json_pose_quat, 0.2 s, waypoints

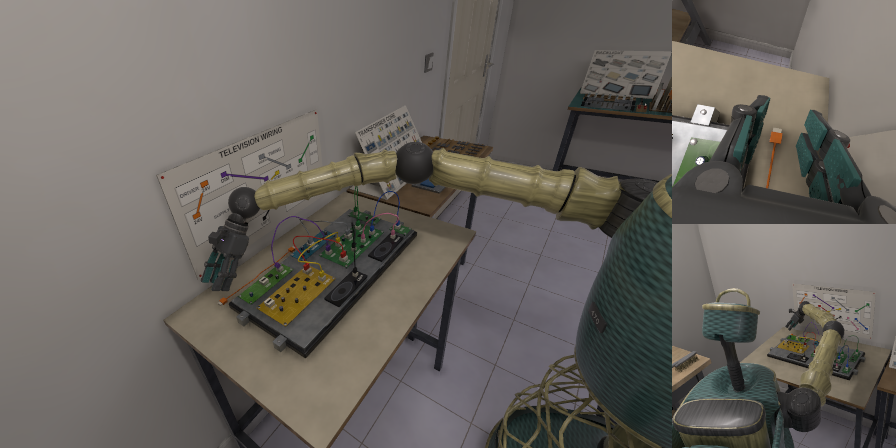R 1090 -64 85, 31 54 -78, 86 -51 -1, 44. Base. Camera 584 549 718, 20 -81 -55, -98 -20 -7
{"arm": {"position": [1.090, -0.064, 0.085], "rotation": [0.169, -0.821, -0.466, -0.285], "gripper": 0.044}, "base": [0.000, 0.000, 0.000]}

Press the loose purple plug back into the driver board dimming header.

{"arm": {"position": [1.076, -0.076, 0.119], "rotation": [0.079, -0.906, -0.372, -0.188]}, "base": [0.000, 0.000, -0.001]}
